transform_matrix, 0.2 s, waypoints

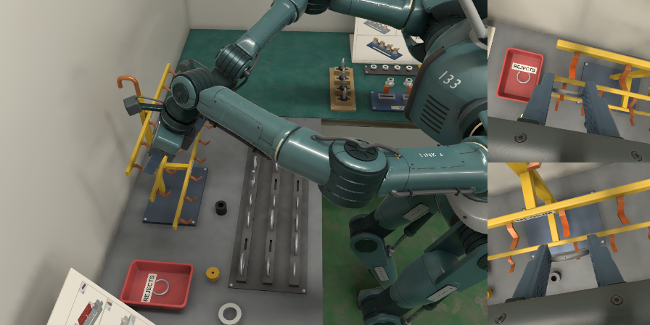R 637 -50 226, 49 -2 -87, -8 -100 -2, 41. L 690 147 309, 50 -3 -87, -6 -100 0, 33. Base. Camera 459 794 969, 5 -70 -72, -100 -4 -4
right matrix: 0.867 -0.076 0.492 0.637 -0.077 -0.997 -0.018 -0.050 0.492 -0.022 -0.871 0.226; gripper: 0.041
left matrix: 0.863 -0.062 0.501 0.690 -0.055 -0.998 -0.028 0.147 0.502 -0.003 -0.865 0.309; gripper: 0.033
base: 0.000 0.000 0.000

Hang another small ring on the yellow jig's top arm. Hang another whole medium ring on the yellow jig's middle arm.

right matrix: 0.866 -0.077 0.493 0.655 -0.077 -0.997 -0.020 -0.050 0.493 -0.020 -0.870 0.206; gripper: 0.035
left matrix: 0.863 -0.071 0.500 0.709 -0.060 -0.997 -0.039 0.143 0.502 0.004 -0.865 0.294; gripper: 0.027
base: -0.001 0.000 0.000
